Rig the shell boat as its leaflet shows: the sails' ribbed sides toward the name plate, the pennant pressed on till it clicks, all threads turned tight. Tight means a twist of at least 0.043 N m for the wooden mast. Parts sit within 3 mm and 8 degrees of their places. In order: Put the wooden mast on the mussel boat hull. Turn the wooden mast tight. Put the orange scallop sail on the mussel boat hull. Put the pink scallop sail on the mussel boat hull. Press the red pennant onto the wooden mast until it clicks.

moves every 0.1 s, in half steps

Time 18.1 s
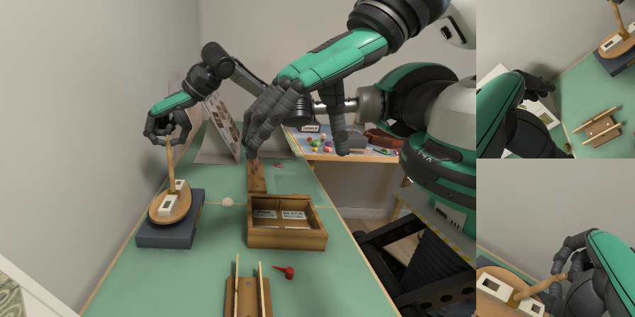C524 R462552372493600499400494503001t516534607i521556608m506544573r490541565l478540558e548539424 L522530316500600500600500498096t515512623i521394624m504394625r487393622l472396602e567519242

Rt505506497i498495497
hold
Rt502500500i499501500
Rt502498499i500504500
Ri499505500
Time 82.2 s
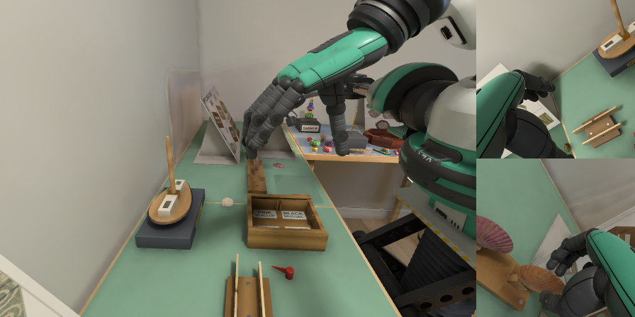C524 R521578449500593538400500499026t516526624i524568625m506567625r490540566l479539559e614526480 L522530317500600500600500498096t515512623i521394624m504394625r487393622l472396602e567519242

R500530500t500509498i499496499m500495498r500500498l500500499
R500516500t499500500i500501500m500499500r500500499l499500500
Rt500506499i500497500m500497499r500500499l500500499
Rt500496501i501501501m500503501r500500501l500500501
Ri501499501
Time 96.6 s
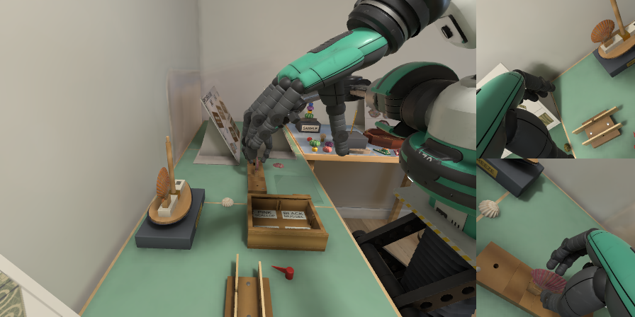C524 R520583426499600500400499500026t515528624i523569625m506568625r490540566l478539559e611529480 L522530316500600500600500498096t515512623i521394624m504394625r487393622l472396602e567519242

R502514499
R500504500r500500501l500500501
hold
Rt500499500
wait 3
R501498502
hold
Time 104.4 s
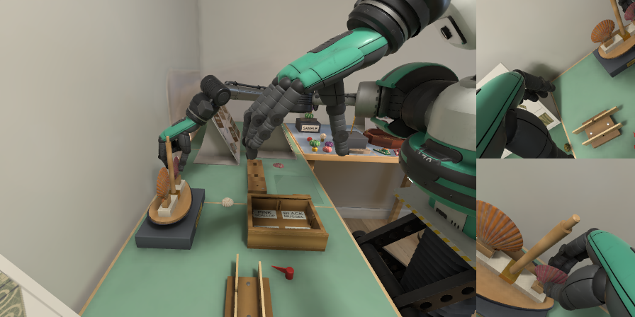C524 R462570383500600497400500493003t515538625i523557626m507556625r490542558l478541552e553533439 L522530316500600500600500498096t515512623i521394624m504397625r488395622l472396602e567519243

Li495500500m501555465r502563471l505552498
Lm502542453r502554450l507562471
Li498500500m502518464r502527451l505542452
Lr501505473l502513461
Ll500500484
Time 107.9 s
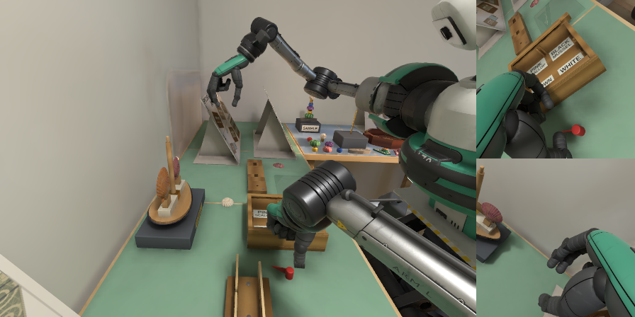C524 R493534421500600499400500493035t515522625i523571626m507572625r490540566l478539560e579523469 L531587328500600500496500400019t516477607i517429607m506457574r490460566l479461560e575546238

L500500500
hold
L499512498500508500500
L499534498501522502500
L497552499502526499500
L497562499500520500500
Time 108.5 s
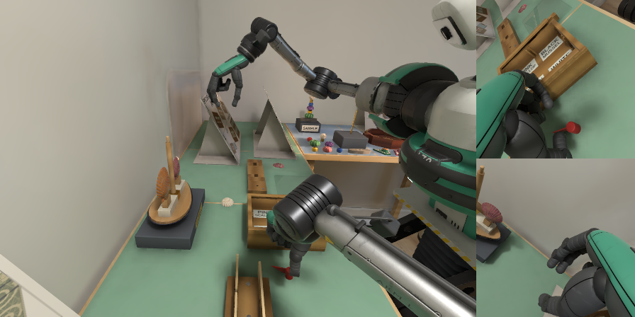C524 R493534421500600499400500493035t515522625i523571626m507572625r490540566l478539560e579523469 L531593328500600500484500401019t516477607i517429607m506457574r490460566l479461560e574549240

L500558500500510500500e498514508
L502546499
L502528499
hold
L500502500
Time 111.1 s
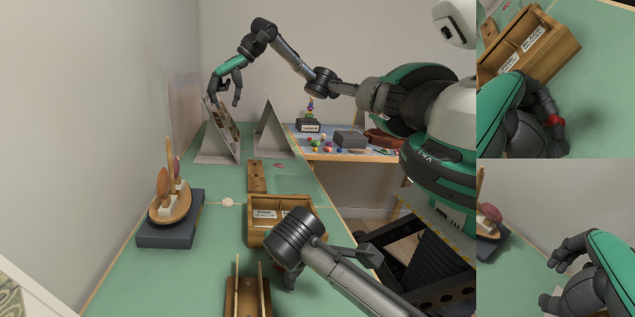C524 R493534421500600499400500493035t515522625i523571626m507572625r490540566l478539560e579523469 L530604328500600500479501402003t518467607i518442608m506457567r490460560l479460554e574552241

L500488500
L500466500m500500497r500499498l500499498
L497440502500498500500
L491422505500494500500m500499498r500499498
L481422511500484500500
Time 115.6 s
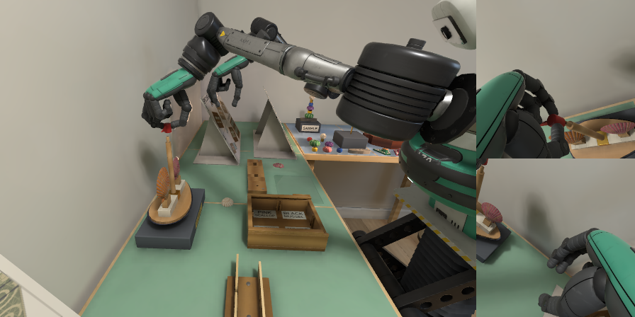C524 R493534421500600499400500493035t515522625i523571626m507572625r490540566l478539560e579523469 L463543370499600499596501526004t518467607i519442608m506455563r490457555l478458551e547511317

L500508504498496501500
L499508503498496501500
L500506500
L500504500
L499502498
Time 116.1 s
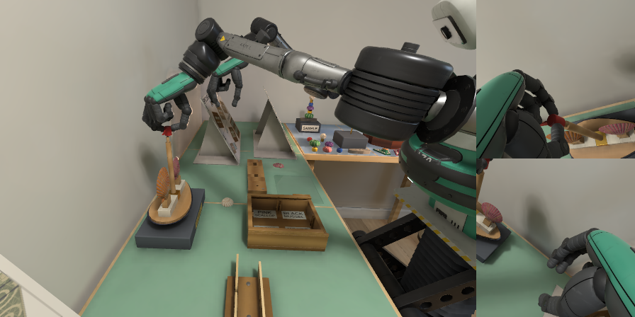C524 R493534421500600499400500493035t515522625i523571626m507572625r490540566l478539560e579523469 L462545370499600498596502528004t518467607i519442608m506455563r490457555l478458551e547512319

L499502498
L498504497
hold
L501504497
L502504499
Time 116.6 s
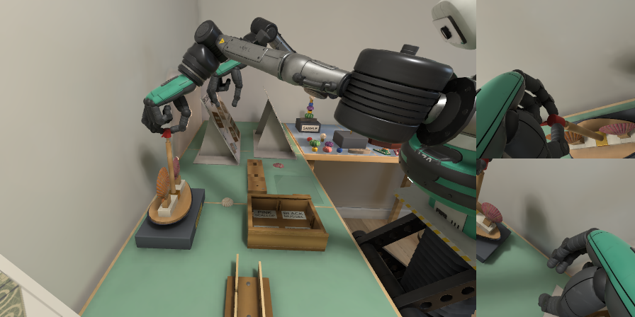C524 R493534421500600499400500493035t515522625i523571626m507572625r490540566l478539560e579523469 L462546370499600498596502528004t518467607i519442608m506455563r490457555l478458551e547513319

L500506500
L500506500
L501506502
L500508500
L502510499
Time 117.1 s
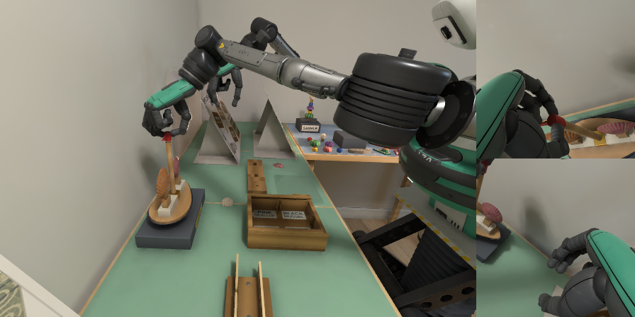C524 R493534421500600499400500493035t515522625i523571626m507572625r490540566l478539560e579523469 L462548370499600498596502528004t518467607i519442608m506455563r490457555l478458551e547514318

L502512499
L500512500
L500498500
L500498500t501495498
hold
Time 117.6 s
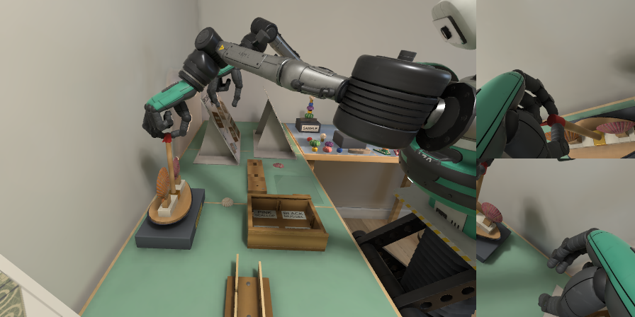C524 R493534421500600499400500493035t515522625i523571626m507572625r490540566l478539560e579523469 L462549370499600498596502528004t518467607i519442608m506455563r490457555l478458551e546514318

hold
hold
hold
L500500500
L500502500t501490495i502513492r500500501l500500501
L500504500t501487493i503516490
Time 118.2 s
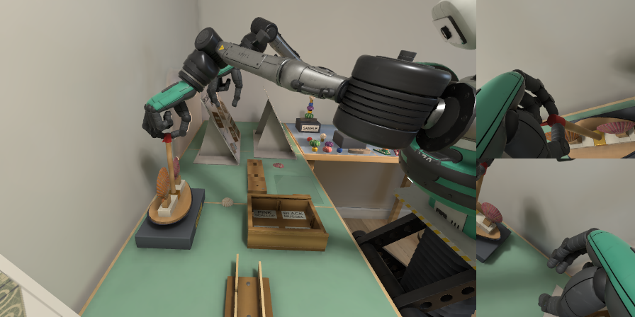C524 R493534421500600499400500493035t515522625i523571626m507572625r490540566l478539560e579523469 L462549370499600498596502528004t518467607i520442608m506455563r490457556l478458551e546514318

hold
L501506502t502486493i500517489r500499500l501500500
hold
hold
L500510500
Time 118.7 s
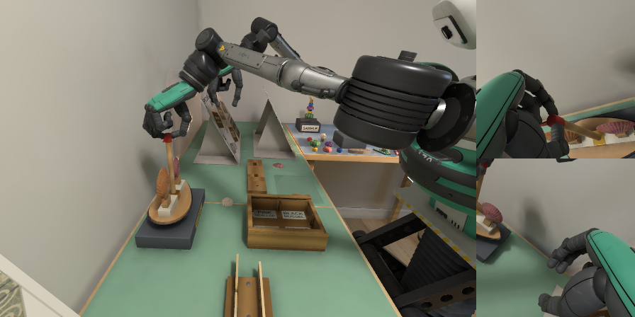C524 R493534421500600499400500493035t515522625i523571626m507572625r490540566l478539560e579523469 L462549370499600498596502528004t518467607i518442608m506455563r490457556l478458551e546515318

L500514500
L500518500
L500520500499500498500
L500520500
Lt501485492i503517490
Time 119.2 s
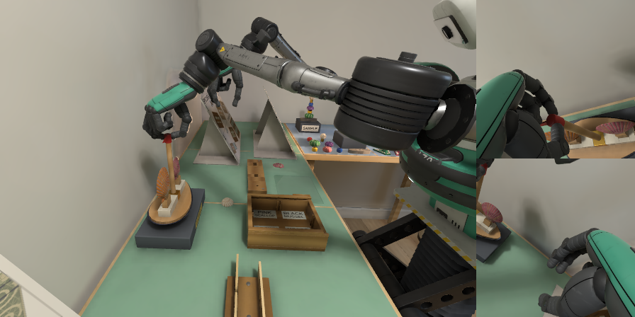C524 R494534421500600499400500493035t515522625i523571626m507572625r490540566l478539560e579523469 L462549370498600498596502528004t518467606i519441608m506455563r490457556l478458551e546515318

hold
L500518500
Lt501489494i502513493
L500516500t500496498i500505498
L499512503t499501500i499500500
L498506501t499502501i496499500
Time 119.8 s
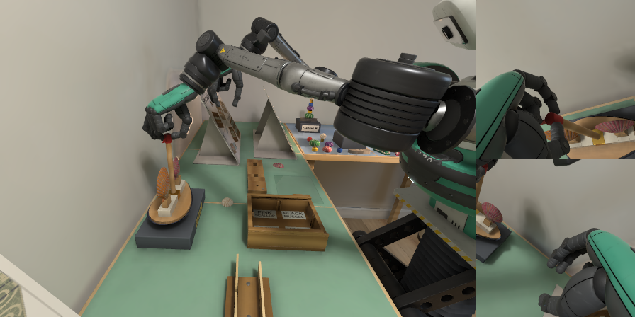C524 R494534421500600499400500493035t515522625i523571626m507572625r490540566l478539560e579523469 L462550370499600498596502529004t518466605i520441608m506455563r490457556l478458551e546515318

L500498500t500504502i499499500
L501490497t500503501i499497500
L502484499t500506500i499493499m500501502r500501501l500501501
L502472499t499510500i498488499m500501505r500500503
L504460500i498488500m500502507r500501504l500501503
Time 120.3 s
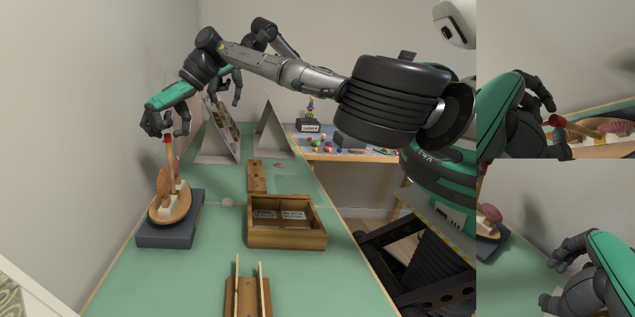C524 R493534421500600499400500493035t515522625i523571626m507572625r490540566l478539560e579523469 L462547370499600498596502528015t518474606i518433608m506456565r490457557l478459552e547514318

L519456489t498506500i498492500m500501507r500501503l501502506
L537454476m500500506r500502506e491470440
L560462459l500500503e490464406
L578470451r500502503l500500502e493472396
L573480454m500500501r500500502e497486414
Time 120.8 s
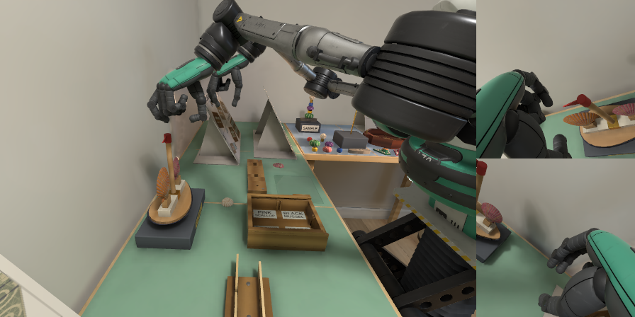C524 R493534421500600499400500493035t515522625i523571626m507572625r490540566l478539560e579523469 L474537363498600498596503528024t516480606i516425608m506456573r490460565l478460558e545507301

L553486467e502490443
L528492484r500500501
Ll501500501
L502500499
hold
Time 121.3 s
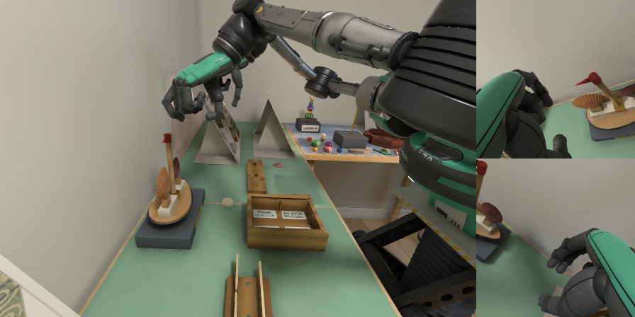C524 R493534421500600499400500493035t515522625i523571626m507572625r490540566l478539560e579523469 L481535358499600498596502528024t516480606i516425608m506456574r490460566l479461560e545505293

hold
hold
hold
L500500500
hold
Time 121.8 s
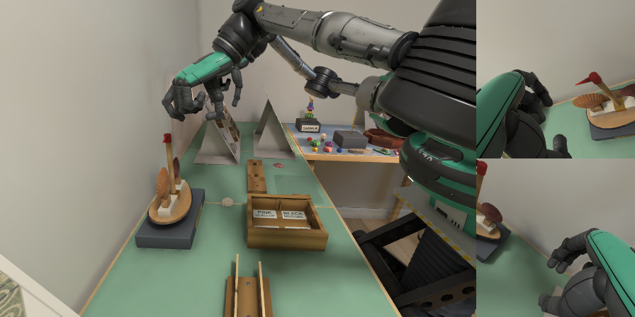C524 R493534421500600499400500493035t515522625i523571626m507572625r490540566l478539560e579523469 L481535358499600498596502528024t516480606i516425608m506456574r490460566l479461560e545505293

hold
hold
hold
hold
hold
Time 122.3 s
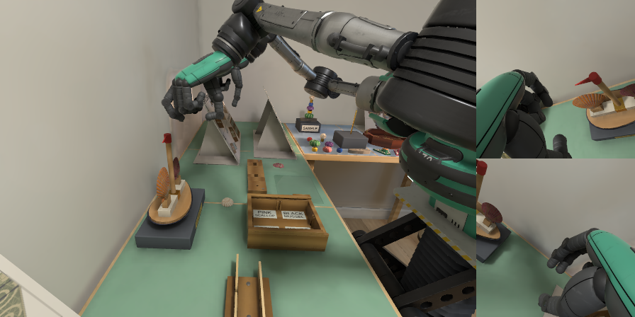C524 R493534421500600499400500493035t515522625i523571626m507572625r490540566l478539560e579523469 L481535358499600498596502528024t516480606i516425608m506456574r490460566l479461560e545505293

done
